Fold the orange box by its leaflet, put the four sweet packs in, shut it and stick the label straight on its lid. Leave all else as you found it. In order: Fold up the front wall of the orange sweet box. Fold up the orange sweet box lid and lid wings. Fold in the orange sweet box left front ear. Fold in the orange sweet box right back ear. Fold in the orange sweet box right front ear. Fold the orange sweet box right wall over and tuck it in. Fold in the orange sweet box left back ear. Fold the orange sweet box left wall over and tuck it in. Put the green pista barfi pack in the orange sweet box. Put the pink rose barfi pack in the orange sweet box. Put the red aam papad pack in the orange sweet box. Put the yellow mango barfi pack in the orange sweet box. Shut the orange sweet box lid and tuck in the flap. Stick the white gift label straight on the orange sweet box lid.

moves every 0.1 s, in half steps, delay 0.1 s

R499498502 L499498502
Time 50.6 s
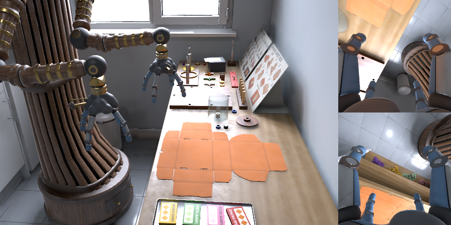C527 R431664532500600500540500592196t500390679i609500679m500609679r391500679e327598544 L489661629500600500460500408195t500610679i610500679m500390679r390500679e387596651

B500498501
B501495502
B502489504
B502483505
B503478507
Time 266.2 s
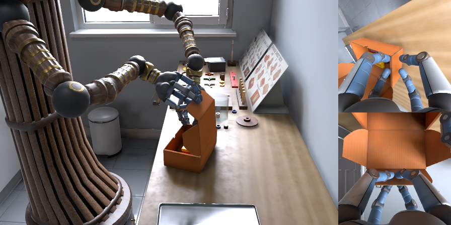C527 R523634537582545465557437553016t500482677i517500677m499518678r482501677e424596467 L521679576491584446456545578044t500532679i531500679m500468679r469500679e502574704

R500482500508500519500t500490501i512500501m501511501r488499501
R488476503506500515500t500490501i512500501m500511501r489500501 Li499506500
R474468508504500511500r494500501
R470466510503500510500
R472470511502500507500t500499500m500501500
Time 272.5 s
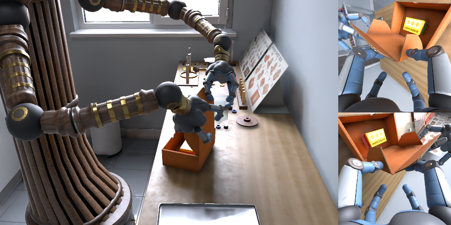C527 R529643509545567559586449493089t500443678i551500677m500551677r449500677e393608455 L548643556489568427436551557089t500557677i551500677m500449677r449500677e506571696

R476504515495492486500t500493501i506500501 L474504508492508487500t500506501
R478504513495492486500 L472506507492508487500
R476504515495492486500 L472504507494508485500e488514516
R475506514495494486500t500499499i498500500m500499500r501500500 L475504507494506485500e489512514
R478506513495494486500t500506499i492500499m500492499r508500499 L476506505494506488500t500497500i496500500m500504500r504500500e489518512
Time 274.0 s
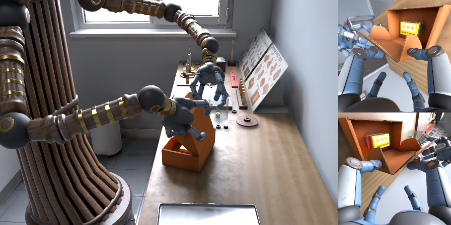C527 R520645514550563559575434507101t500439678i558502678m500559679r441500678e382616457 L539645559493563423453566559092t500560679i552498678m500448678r448500678e500576705

R479506512496494489500i504498501m500502500r498500500 L476506505496506489500t500499500i502502500m500498500
R474508515494494488500t500499500m500502500r498500500 L472508507495506486500r498500500
R475510514494494488500 L471508506495506486500i502502500m500499500
R475510514494492488500e475516507 L471510506495506486500e489512512
R475510514494492488500t500499500i502499500m500501500r499500500e475514507 L471510506495506486500t500499500
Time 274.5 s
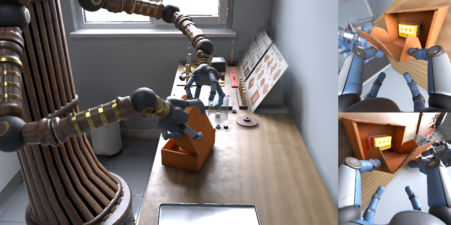C527 R515647517553561559567427514107t500436678i562501679m500563679r437500679e374621459 L533647560495561421464573558095t500560679i554499678m500445678r444500679e497579710

R477512511494494485500e476516509 L474512505495506486500
R479514512494492485500e476518512 L474514505496506485500
R479514512492492487500 L476514505496508485500i501501500
R479516512490492487500 L478516503496508485500
R480518510491494486500 L479518505496506485500t500499500
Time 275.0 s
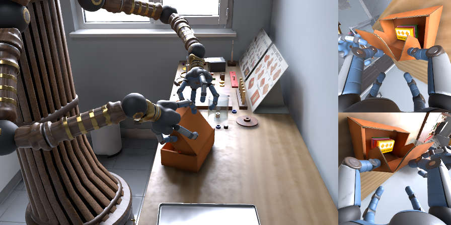C527 R509651520557558558556421525109t500435678i564501679m500563679r437500679e366625461 L527650562498559419479579558096t500561679i555499678m500445678r444500679e493582714

R482518511492494487500 L479518505498506483500m500499500
R481516508491492488500m500501500r499500500 L481516506498508483500t500501500i502501500m500497500r498500500
R482516504488492489500 L484516508498508483500t500502500i506501501m500494501r494500500
R483516502487492488500 L486516509500508483500t500503500i508501500m500492500r492500500
R484514501488492489500 L486514509500508483500t500503500i507501500e498500503
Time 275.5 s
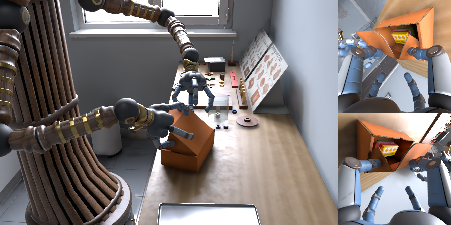C527 R504656522559557557544418537109t500435678i564502679m500564679r436500679e360629464 L522655564501557418496582557102t500562679i559499679m500441679r441500679e490585717

R489508502493496492500i500498500 L489510504500504490500i506501500m500496500
hold
R498500499i500497500
hold
R497498498
